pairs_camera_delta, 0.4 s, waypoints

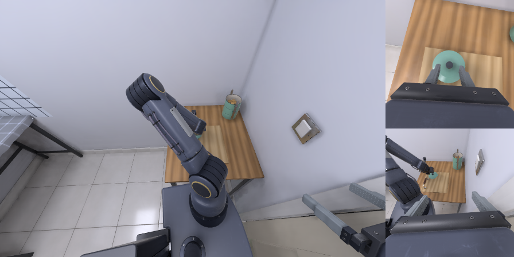R 309 147 280, -13 -28 95, 98 -16 9, 110. L 13 3 861, -6 5 100, 99 -9 6, 46. Base. Head 80 53. Camera 775, 0 -60 -80

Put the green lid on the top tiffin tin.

R: position x=+0 y=+0 z=+0 | L: position x=-2 y=+12 z=+48 | base forward=+0 left=+0 turn_left=+0.0
